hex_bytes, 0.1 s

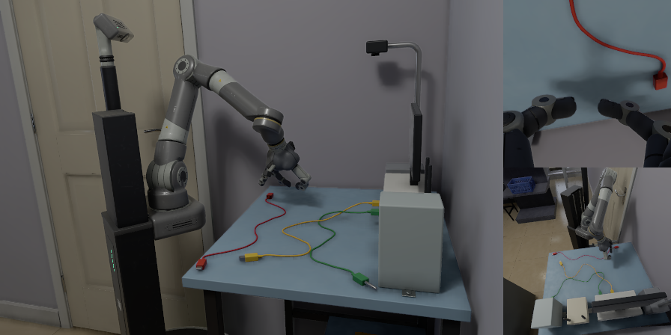R 123 428 1422, 30 89 35, -72 -3 70, 26, tips 0 -26 158, 30 124 157, 0 24 160, -30 125 156. Camera 505, -1 24 97, 100 6 0

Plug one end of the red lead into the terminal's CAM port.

7E494B84B7678166E9D4B800800800800800800800800800800800800
